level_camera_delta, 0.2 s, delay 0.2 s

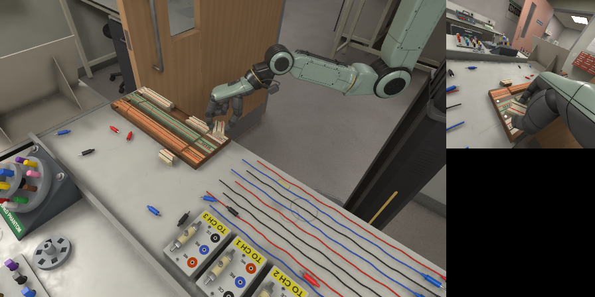R 8 556 637, -17 95 -25, -99 -16 7, 16, tips 20 33 148, 20 81 150, 8 54 76, -13 51 68. Base. Camera 637, 2 72 70, 100 -3 0

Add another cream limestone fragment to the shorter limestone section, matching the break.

R457500540506536504485t501515496i502485496m500500500r500499500 B500500500
